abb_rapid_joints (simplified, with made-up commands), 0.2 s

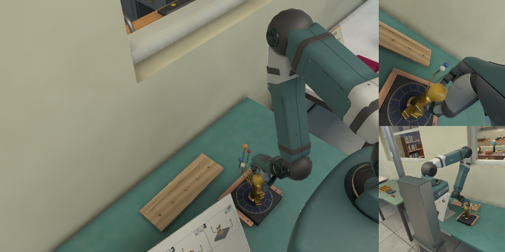R joints 20 75 134 -66 0, 358 -95 151, 0 0 -100, 94 -35 0, 27, tips 17 17 124, 14 73 125, 6 45 70. Torso joints 953. Base. Camera 94 458 1062, 49 -46 -74, -71 -71 -3
MoveAbsJ [20.4,75.2,133.7,-65.8,0.1], v10, fine, tool0;
g_MoveTo 26.6;
Set_thumb [17.0,17.1,124.1];
Set_index [14.0,72.5,125.2];
Set_middle [6.5,44.8,70.0];
Set_torso [953.4];
Set_base [0.0,0.0,0.0];

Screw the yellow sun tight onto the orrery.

g_MoveTo 26.0;
Set_thumb [15.5,18.3,124.1];
Set_index [14.6,74.3,125.2];
Set_middle [6.5,44.3,72.5];
Set_base [0.2,0.0,0.0];
